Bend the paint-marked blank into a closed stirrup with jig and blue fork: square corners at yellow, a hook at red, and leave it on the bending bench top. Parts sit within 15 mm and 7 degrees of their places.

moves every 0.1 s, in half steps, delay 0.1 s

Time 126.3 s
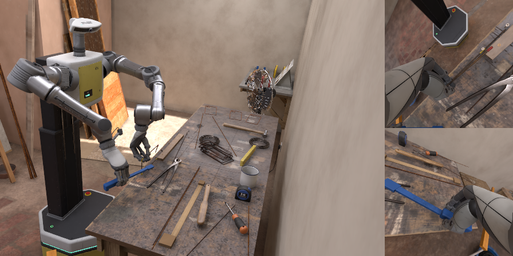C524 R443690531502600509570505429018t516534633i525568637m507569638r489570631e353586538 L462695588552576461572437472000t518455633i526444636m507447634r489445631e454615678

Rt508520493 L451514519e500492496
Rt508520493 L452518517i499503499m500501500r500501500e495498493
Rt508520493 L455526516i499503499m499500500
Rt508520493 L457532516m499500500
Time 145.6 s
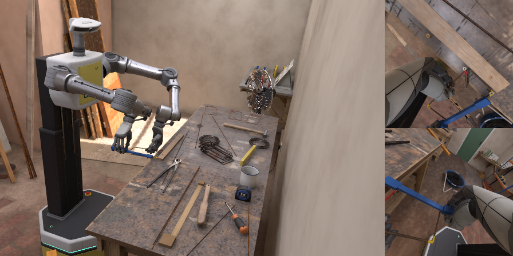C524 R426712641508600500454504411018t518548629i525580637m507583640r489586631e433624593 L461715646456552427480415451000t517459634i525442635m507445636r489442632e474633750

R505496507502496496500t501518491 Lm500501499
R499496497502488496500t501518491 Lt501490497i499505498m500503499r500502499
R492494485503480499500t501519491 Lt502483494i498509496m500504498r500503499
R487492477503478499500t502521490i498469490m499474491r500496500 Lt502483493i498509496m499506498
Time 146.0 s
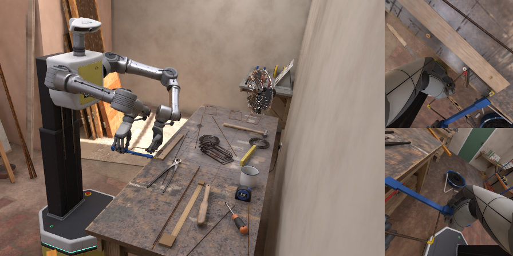C524 R426712640508600501457505410017t518545630i525578637m507580639r489583631e433623592 L461715646456552427480415451000t517456635i525445636m507446635r489443632e474633750

R484492475500480500500t503527486i498473491m499479492r500496500 Lt502484494
R487494482498488499500t504530485i498476492m499483494r500496500 Lt502482493i498509497
Rt504531485i497477492r500496500 Lt502480492i498510496m500505498r500503499
R497496501500498500500t504530485r500496500 Lt502480491i498511495m500505497
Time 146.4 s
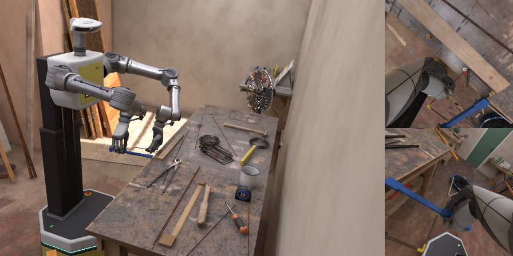C524 R424711636508600503469505405018t517539632i525572636m507574638r489578631e431620589 L461715646456552427480415451000t518455634i524446635m506449635r489443632e474633750

Rt504530485m499483494r500496499 Lt502480491r500503499
Rt504527487i498478493m499484494r500496499 Lt502480491i497511495
R498494499t503524490i498481494m499485495 Lt502480492
R498492499t503521491i498482495m500487495r500498500 Lt502480492m500505498r500503499
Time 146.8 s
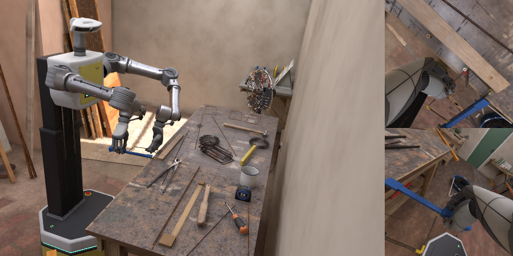C524 R424711636508600503469505405018t517539632i525572636m507573639r489575630e431620589 L461715646456552427480415451000t518454634i526446635m506449634r489444632e474633749

R497486501t503520492i498484495 Lt502480492
R497480501t503519493m500488496 Lt502480492
R497472496500498500500t503518493i499486496m499489496 Lt502480491r500504498
R496468491500494500500 Lt502480491
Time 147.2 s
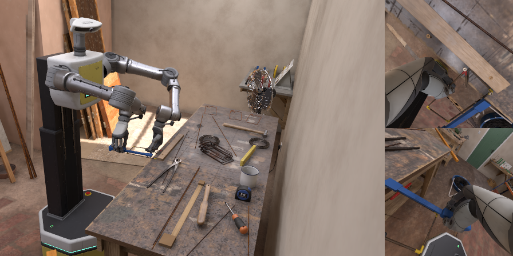C524 R424709636508600503469505405018t517537632i525572636m507573638r489575631e431619588 L461715646456552427480415451000t518455634i525446635m507449635r489444632e474633750

R494464469500482500500i499487496 Lt502480491
R491462441498466499500 Lt502480491r500503499
R493466408498448499500m500490497 Lt502480491
R498474383500434500500 Lt502479491
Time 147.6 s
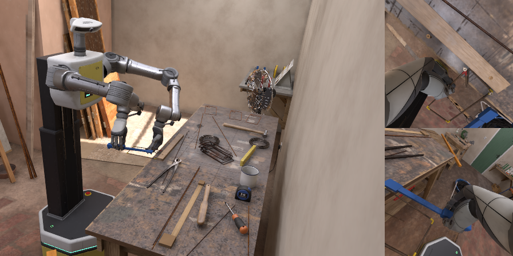C524 R423702630508600504482505402019t516537632i525571636m507573638r489575631e428611582 L461715646456552427480415451000t518455634i525446635m507449635r488444631e474633749

R511484371500426500500 Lt502480491
R523490369498422499500e379418391 Lt502480491
R545494376498422499500e370420404 Lt502480491
R561494383498422499500e369434422 L498498504t502480492
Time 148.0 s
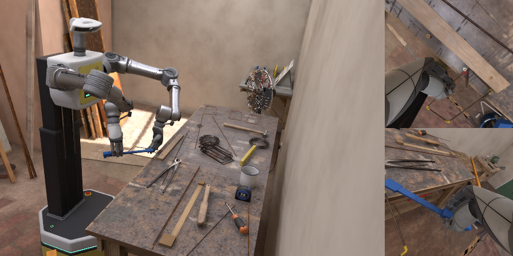C524 R426700605505600508531506405019t516537632i525571636m507573638r489575631e409595561 L461715646456552427480415451000t518454634i525446635m507449635r488444631e474633750

R580496391496422498500t505518493i499488497m499491497e386450442 Lt502480492
R590498401499424497500e404478455 Lt502480492
R598504412499430497500t505519493e439498469 Lt502480491r500503499
R598506424499436497500t505520492m500491497e473512483 Lt502480491
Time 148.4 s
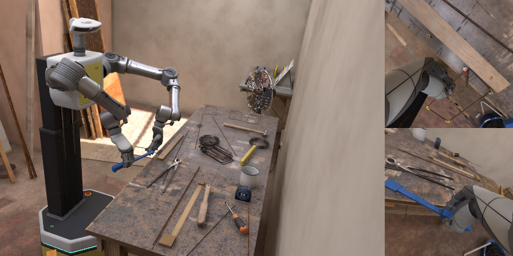C524 R441700583499600509576507436019t517537632i525572636m506573638r489575631e386585548 L461715646456552427480415451000t518454634i525446635m507449635r488445631e474633750

R582506442499450497500t505520492e494522490 Lt502480491
R559502462500466496500t505519492e503522495 Lt502480492
R534498480500482496500t505519493e507514499 Lt502480492r501503499
Rt505518493 Lt502480492
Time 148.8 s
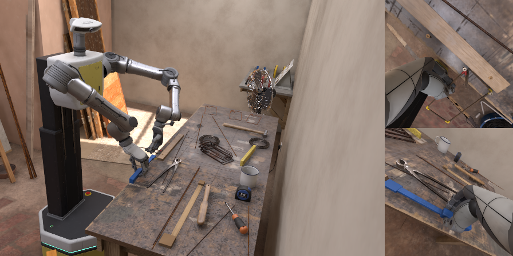C524 R457702570496600508594507467018t517538632i525572637m507573639r489575631e382587545 L461715646456552427480415451000t518454634i525446635m507449635r488445632e474633750

Lt502480491
Lt502480491r500504498
Lt502480491
Lt502480492
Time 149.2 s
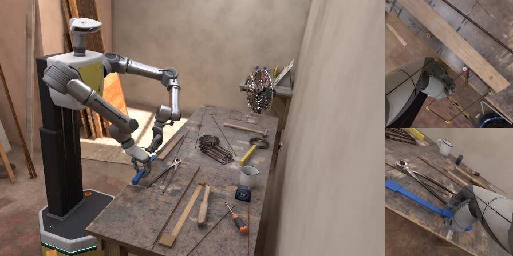C524 R459702569497600508595505470018t517537632i525572637m507573639r489575631e382588545 L461715646456552427480415451000t518454634i525446635m507449635r489445631e474633750

R501496503 Lt502480492r500503499
Lt502480492
R500498504 Lt502480491
Lt502480491
Lt502480491
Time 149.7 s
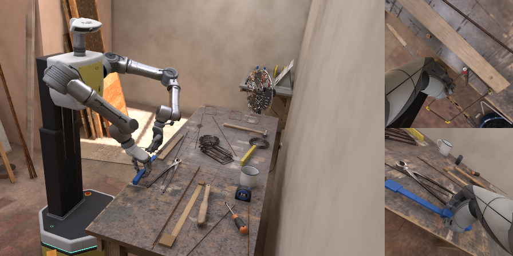C524 R459702569497600508595505470018t517537632i525572637m507573639r489575631e382588545 L461715646456552427480415451000t518454634i525446635m507449635r489445632e474633750

Lt502480491
R497498505 Lt502480492
R496500511498502499500 Lt502480492
R493506517497504501500 Lt502480492
R490512522497508501500 Lt502480491
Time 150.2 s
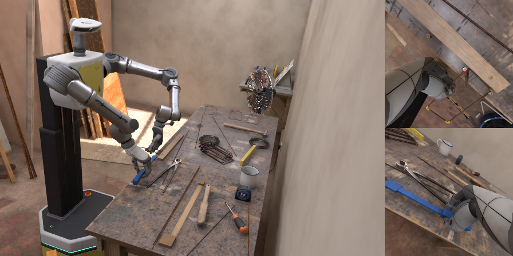C524 R459703570497600508595505469018t517537632i525572637m507573639r489575631e382589545 L461715646456552427480415451000t518454634i525446635m507449635r489446632e474633750

R491518520497506501500 Lt502480491
R495518513t505519493i498487497m500492498r500497500 Lt502480491
R496516507 Lt502480491
R498510504 Lt502480492
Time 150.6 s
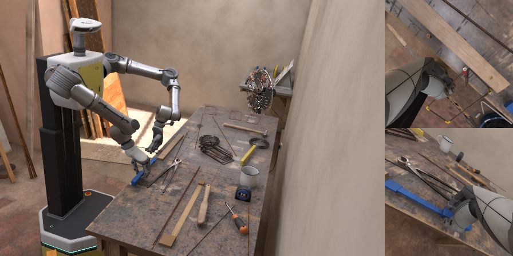C524 R458707573497600506594505466019t517538632i525572637m507573639r489575631e384592545 L461715646456552427480415451000t518454634i525446635m507449635r489446632e474633750

R498506504 Lt502480492
Lt502480492
Lt502480491
Lt502480491
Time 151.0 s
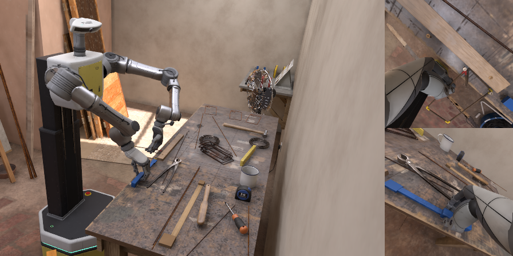C524 R458709573497600506594505466018t517538632i525572637m507573639r489574631e385594545 L461715646456552427480415451000t518454634i525446635m507449635r489446632e474633750

R499496502500502500500t505519493i498487496r500496499 Lt502480491
Lt502480491
Lt502480492
R498498504t503512496i500492498m500495498r500498500 Lt502480492
Rt501502500i500499500m500499500r500500501 Lt502480492
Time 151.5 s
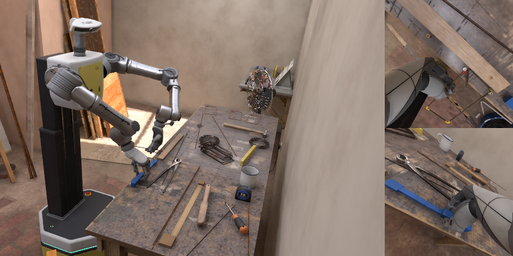C524 R458709573497600507594505465018t517537632i524572637m507573639r489574631e385594545 L461715646456552427480415451000t518454634i525446635m507449635r489446632e474633750

Rt500499500i500501500m500501500r500501500 Lt502480491
Rm500501500r500501500 Lt502480491
Ri500501500m500501500r500502499 Lt502480491
Rt500500499i500501500m500502500r500502500 Lt502480491
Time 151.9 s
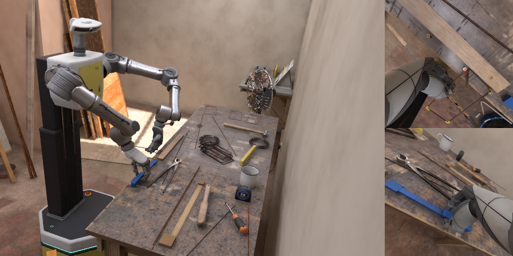C524 R458709573497600507594505465022t516535633i524573637m507574639r489575631e385594545 L461715646456552427480415451000t518454634i525446635m507449635r489446632e474633750

Rt500497500i500504500m500504500r500505500 Lt502480492
Rt498490501i500506499m500507498r500507500 Lt502480492
Rt498490501i500503499m499503497 Lt502480492
Rt499493501m499500497r500502500 Lt502480491
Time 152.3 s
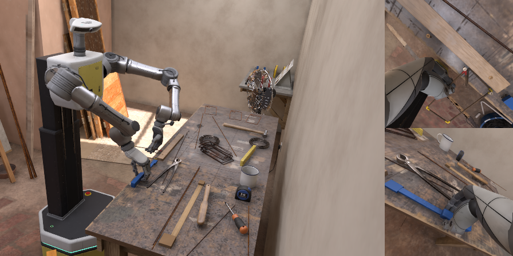C524 R458709573497600507594505465030t515531633i524577637m507578638r489580631e385594545 L461715646456552427480415451000t518454634i525446635m507449635r489446632e474633750

Rt500498500i500499499m500498498r500499500 Lt502480491
Rm500498499r500497500 Lt502480491
Ri501499500r500497500 Lt502480491
R499500502500498500500m500499500r500497500 Lt502480492
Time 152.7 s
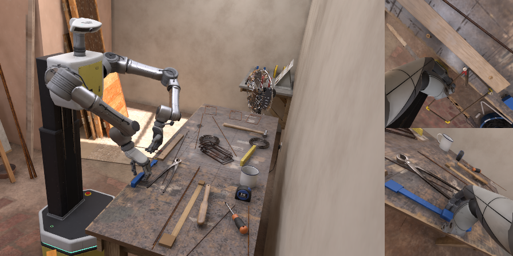C524 R458709573497600507594505465037t514525634i524577635m507578635r489581631e385594545 L461715646456552427480415451000t518454634i525446635m507449635r489446632e474633750

R499502497t500500501r500497500 Lt502480492
R500506491501496498500 Lt502480492
R502508488503496499500 Lt502480491
R502508488503496499500 Lt502480491
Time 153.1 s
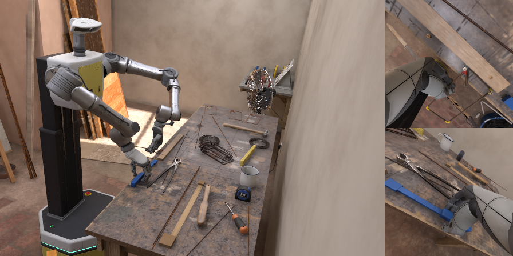C524 R458710572497600507594505467036t514524634i525577636m506577635r489577631e385594544 L461715646456552427480415451000t518454634i525446635m507449635r489446632e474633750

R502506492 Lt502480491
R500504496501498498500 Lt502480492
Lt502480492
R497502501i499501500 Lt502480492
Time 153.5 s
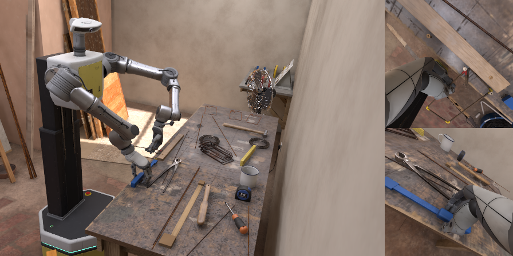C524 R459711570498600508595505469034t514525634i525576635m507575634r489577631e385595544 L461715646456552427480415451000t518454634i525446635m507449635r489446632e474633750

Rm500503502 Lt502480491
Rt501504500i500497500m500500501r500497500 Lt502480491
Rt501506500i500495500m500497501r500495500 Lt502480491
Rt501506500i500495500m500497501r500495500 Lt502480491
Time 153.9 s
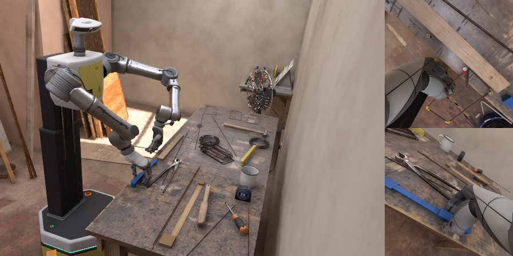C524 R459711570498600508595505469032t514526635i525574635m507574635r489575631e385595544 L461715646456552427480415451000t518454634i525446635m507449635r489446632e474633750

Rt500500499i500495500m500496501r500495500 Lt502480492
Ri500495500m500496500r500495500 Lt502480492
Rt500498500i500495500m500495500r500495500 Lt502480492
Ri500495500m500496500r500495500 Lt502480491
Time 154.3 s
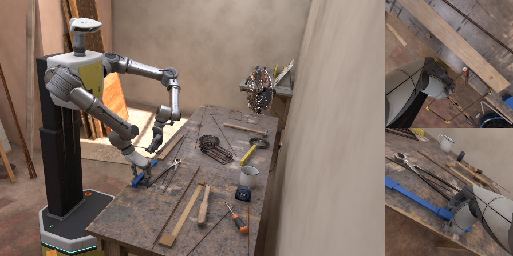C524 R459711570498600508595504469025t515527634i525568636m507570635r489568631e385595544 L461715646456552427480415451000t518454634i525446635m507449635r489446632e474633750

Ri500499500m500496501r500495500 Lt502480491
Ri500501500m500496501r500495500 Lt502480491
Rm500496501r499500500 Lt502480491
Rm500495500r500501500 Lt502480492
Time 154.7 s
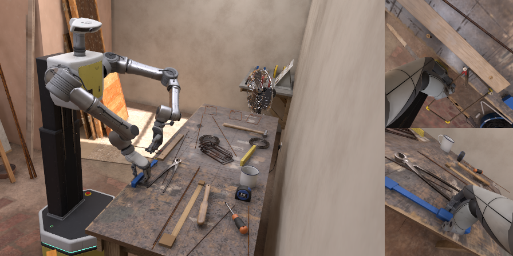C524 R459711570498600508595504469023t514526635i525567636m507565635r489564632e385595544 L461715646456552427480415451000t518454634i525446635m507449635r489446632e474633750

Rt501509499i500495499m500499500r500498499 Lt502480492
Rt502518496i499491497m500497498 Lt502480492
Rt503525493i498488496m499495497r500497499 Lt502480491
Rt502524493r500497499 Lt502480491
R496498503t502523493i499489496m500493497 Lt502480491
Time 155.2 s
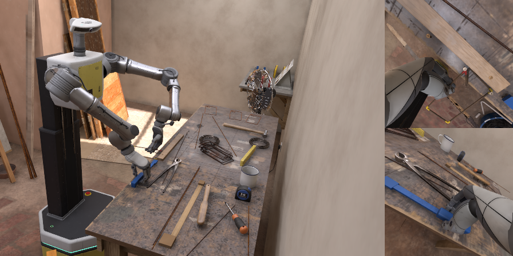C524 R459711570498600508595505469019t515529634i524564635m506564635r489564631e385595544 L461715646456552427480415451000t518454634i525446635m507449635r489446632e474633750

R496492503t502523493r500496499 Lt502480492
R495482504t502523493 Lt502480492
R489472508500506500500t502523493 Lt502480492
R472462514500516500500t502523493 Lt502480491
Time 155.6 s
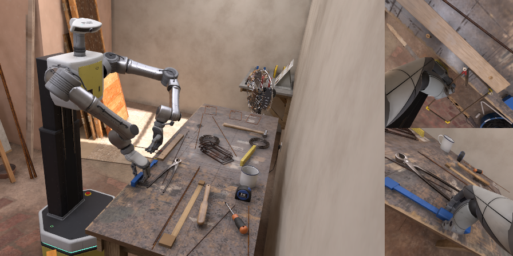C524 R458709570498600508595505469019t515529634i525564635m507564635r488564631e384594544 L461715646456552427480415451000t518454634i525446635m507449635r489446632e474633750

R449462527499530502500t502523493e476486494 Lt502480491
R423468545499546502500t502523493e478496490 Lt502480491
R409478562500558500500t502523493e497510496 Lt502480492
R407488575500564500500t502523493e528522506 Lt502480492
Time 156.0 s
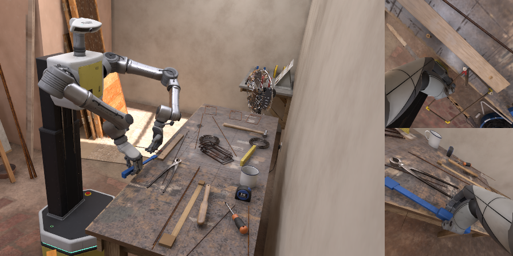C524 R447702576500600509584505446019t515529634i525564635m507564635r488564632e378592542 L461715646456552427480415451000t518454634i525446635m507449635r489446632e474633750

R412496586501568503500t502523493e567532523 Lt502480492
R421498598501570503500t502523493 Lt502480491
R433498607499570502500t502523493 Lt502480491
R444500615499568502500t502523493 Lt502480491
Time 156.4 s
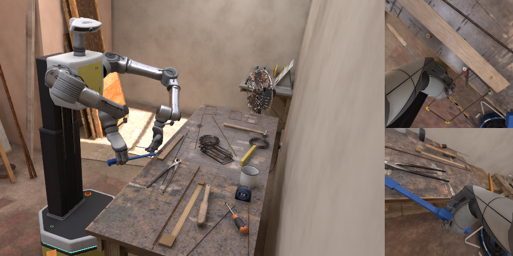C524 R430702593504600509550506414019t515529634i525564635m507564635r488564632e388597545 L461715646456552427480415451000t518454634i525446635m507449635r489446632e474633750

R457500620499568502500t501523493 Lt502480491
R470502622499566502500t501523493e624574606 Lt502480492
R483504618501564503500t501523493e613544618 Lt502480492
R494508608501558503500t501523493e594516617 Lt502480492
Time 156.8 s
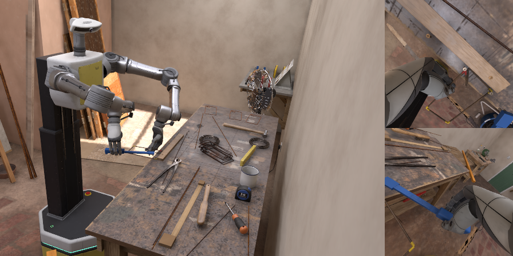C524 R422702615508600505505505400019t515529634i525564635m507564635r488564631e413612562 L461715646456552427480415451000t518454634i525446635m507449635r489446632e474633750

R501508587501548503500t501523493r500496498e564508592 Lt502480491
R503508561502534501500t501523493e542502566 Lt502480491
R502506538502520501500t501523493e524496540 Lt502480491r500504498
R500502516500510500500t501523493m499493498r500497499e512494520 Lt502480491
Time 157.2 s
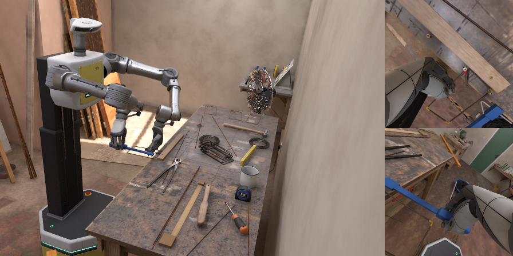C524 R423704631508600503475505403019t515529634i525564635m507564635r488563631e428615582 L461715646456552427480415451000t518454634i525446635m507450635r489446632e474633749

Rt501523493e503494506 Lt502480491
R497498501503500499500t501523493 Lt502480492
Rt501523493 Lt502480492r500503499
Rt501523493 Lt502480492
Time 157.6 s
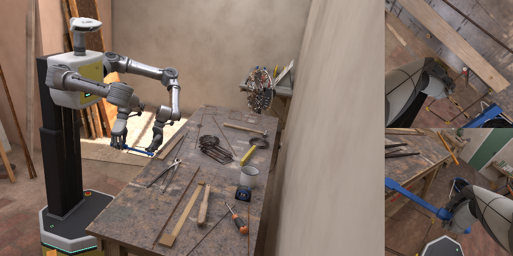C524 R423704632508600503473506404019t515529634i525564635m506564635r488564631e429614585 L461715646456552427480415451000t518454634i525446635m506450635r489446631e474633749

Rt501523493 Lt502480491
Rt501523493 Lt502480491r500504498
R496498500t501523493 Lt502480491
Rt501523493 Lt502480491
Rt501523493 Lt502480492
Rt501523493m500493497 Lt502480492
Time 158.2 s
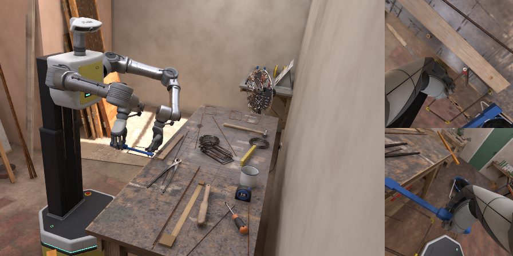C524 R423704632508600504473506404019t515529634i525564635m506564635r488564631e429614584 L461715646456552427480415451000t518454634i525446635m506450635r489446631e474633749

Rt501523493 Lt502480492
R499498502498500499500t501523493 Lt502480491
R498502504t501523493 Lt502480491
R499506506499498497500t501523493 Lt502480491
R499512511498498495500t501523493 Lt502480492
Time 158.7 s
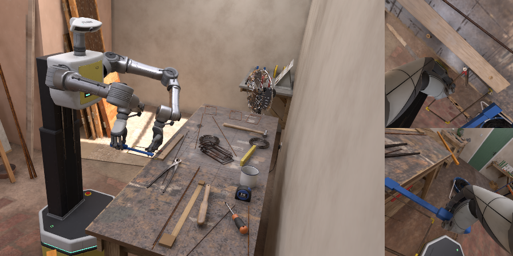C524 R423705632508600503473505404019t515529634i525564635m507564635r488564631e430614585 L461715646456552427480415451000t518454634i525446635m506450635r489446631e474633749

R500516513497498494500t501523493 Lt502480492
R500516513t500523493 Lt502480492
R500514509499498497500t500523493 Lt502480491
R498512504t500523493 Lt502480491
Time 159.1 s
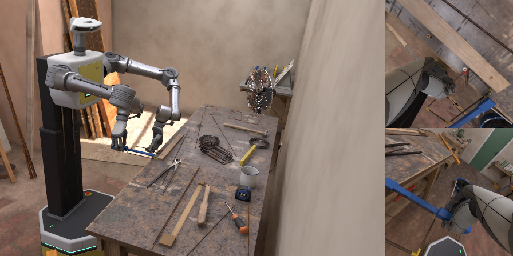C524 R423709634511599502474505403019t515529634i525564635m507564635r488564631e431617588 L461715646456552427480415451000t518455634i525446635m506450635r489446631e474633749

R497510501t500523493 Lt502480491
R496508498t500523493 Lt502480491
R496504495t500523493 Lt502480492
R496500495t500523493 Lt502480492
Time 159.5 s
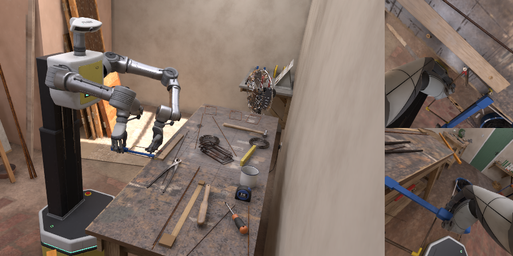C524 R423711634512599502475505403019t515529634i525564635m507564635r488564631e431619589 L461715646456552427480415451000t518454634i525446635m506450635r489446631e474633749

R497498496t500523493 Lt502480492
Rt500523493 Lt502480491
Rt500523493 Lt502480491
Rt500523493 Lt502480491
Rt500523493 Lt502480491
Rt500525492i498488496m499492496r501496499 Lt502480492
Rt502536486i497482493m499489495r501495498 Lt502480492
Rt503538484i497481492m499488494r500494498 Lt502480492
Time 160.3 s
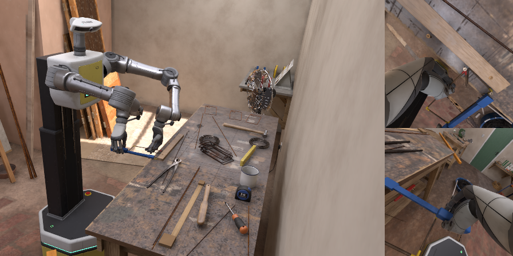C524 R423711633512599502475505403018t515529634i525564635m507564635r489564631e431619588 L461715646456552427480415451000t518454634i525446635m506450635r489446631e474633749

Rt503539484i497480492m499487494 Lt502480491
Rt503539484 Lt502480491
R498498504500504500500t503539484 Lt502480491
R498498508500508500500t503539484i496480491 Lt502480492
R503496515500512500500t503539484 Lt502480492
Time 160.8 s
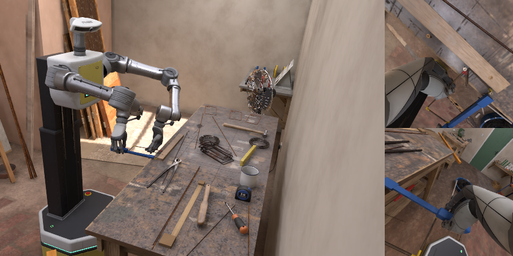C524 R423711634512599502473505404018t515529634i526563635m506564635r489564631e431620588 L461715646456552427480415451000t518454634i525446635m506450635r489446631e474633749

R505496523500514500500t503539484 Lt502480492
R508498527500516500500t502539484 Lt502480491
R508498527500518500500t502539484 Lt502480491
R510498528501518498500t502539484 Lt502480491
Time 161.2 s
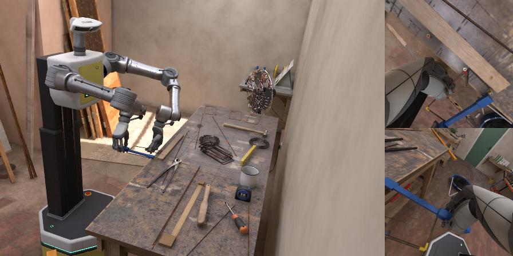C524 R424711638511599500464504407018t515530634i524564635m506564636r488565632e432622591 L461715646456552427480415451000t518454634i525446635m506450635r489446631e474633749

R513498534501518498500t502537485i497478491m500484493r501491497 L498498504500500500500t502480492
R517498539501518498500t504536484m500485493r500492497 Lt502480492r500503499
R519496545504518497500t504534485 Lt502483493i497510496m500501498r500501499
R520498543504516497500t503532485i498472489m499479492r500488496 Lt501486494i497509496r500500499
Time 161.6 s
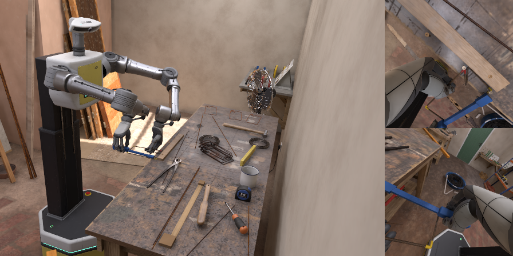C524 R426711640511599497454502411018t517538633i523572637m507574638r489576634e433624594 L460715645456553427480415451000t518453634i525445635m507449635r489447631e474633749

R517500539504512497500t503529486r500487496 Lt501485494
Rt503528486 Lt502481492i497513495m499504498r500501499
Rt503528486r500487496 Lt502481492
Rt503527487 Lt502481492
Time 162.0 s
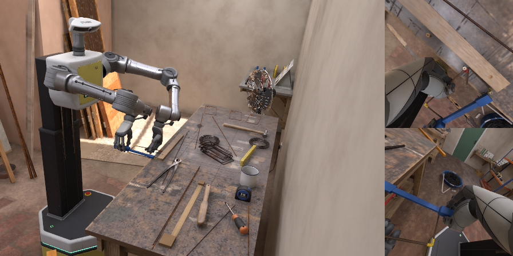C524 R427711643510599496449502414018t517541632i525574638m507576639r489579634e434625596 L460715646456552427480415451000t518453633i525444636m506448634r489446631e474633750

Rt503527487r500488496 Lt502483493i498513495m500503498
Rt503527487 Lt501489496i498509496m500501499r500501500
Rt503527487 Lt500498499i499503498m500499500r500499501
Rt503527487r500490497 Lt500500499i499501499m500498500
Rt503527487
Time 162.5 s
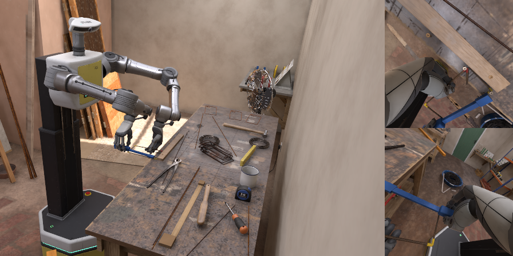C524 R427711643511599496449502414018t517541632i525574638m507576639r489579633e434625597 L460715646456552427480415451000t518454634i525444636m506447634r489445631e474633750

R507498517506498497500t503527487
R501498507506490497500t503527487 Lm500500501
R492496493506482497500t503527487
R484494480504478497500t503528486
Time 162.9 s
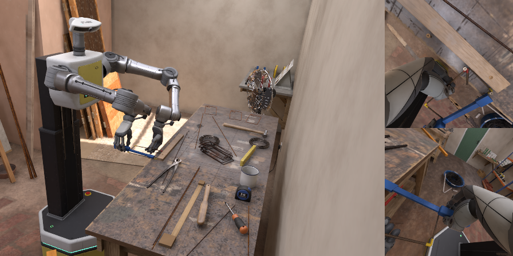C524 R427711643511599498453503412018t517540633i525573638m507575639r489577632e434624596 L461715646456552427480415451000t518455633i525444636m506446635r489445632e474633750

R480494473503480499500t503530485m499478491r500494498 L497498501
R482494474500486500500t504532485i498473490m500482493r500497499 L496498495t501495499i499504499m500503500r500502499
R488496480500492500500t504533485r500498500 Lt503487495i498509497m500506498r500503499
R492498486t504533485i497475490 L497498494t504480492i497512495m500504497
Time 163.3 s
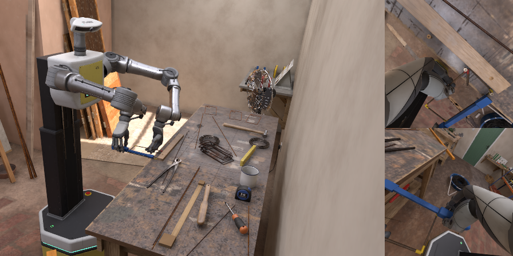C524 R424710638512599500464504407018t516536633i526569637m507570638r489572631e432622591 L461715646456552427480415451000t518455633i525444636m506448635r489446631e474633750

R495498493t504534484 L497498496
Rt504534484r500497499 L496498498t502481493i497512495r500501499
Rt505534484 Lt502482493
Rt505534483 Lt502483493
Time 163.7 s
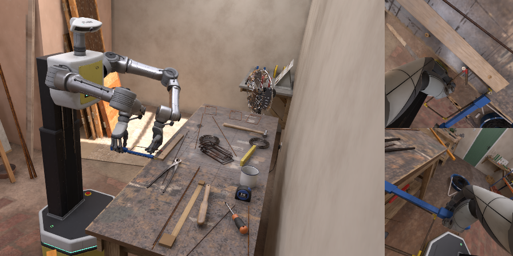C524 R423710637512599500464505407018t516535634i525568637m507570638r489572631e432621590 L460715645456552427480415451000t518452633i526444636m506447634r489447630e474633749

Rt505534483 Lt501483493
Rt505534484 Lt501483493
Rt505535484 Lt501483493
Rt505535484 L495498497t501484493i496512495
Rt505535483 Lt501485493
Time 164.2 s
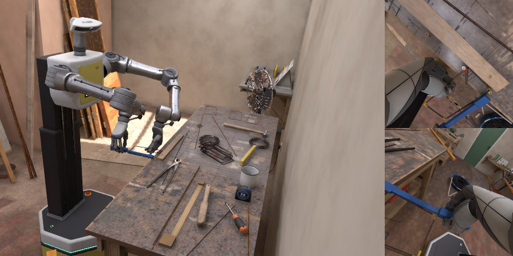C524 R423710636512599500464504407018t516535633i525568637m507570638r489572631e432621590 L460715645456552427480415451000t518451633i526444636m506447634r489447630e474633748

Rt505535483 Lt501485493
Rt506535483 Lt501484493
Rt506535484 Lt501483492i496513494
Rt506534485r500498500 Lt501483492
R498496499t505530487i497479492m499486494r500499500 Lt501483492
R498492499t505527489i498481493 Lt501483493
R497486501t505525491i498482494m499487495 Lt501484493
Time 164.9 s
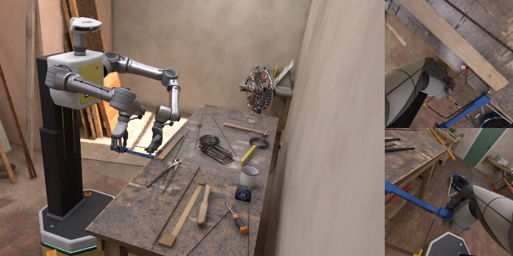C524 R423710636512599500464504407018t516535633i525568637m507570638r489572631e432621590 L460715645456552427480415451000t518451633i525443636m506447634r489447630e474633748

R496482500t505524491i498483494m499488495 Lt501493497i499508497m500501499r500499500
R496478498t505523492i498484495 Lt500501500i500503499m500499501r500498501
R497472496501498498500t505523492 Lt500501499
R495468484501488498500t505522492i498485495m499489496 Lt500501499
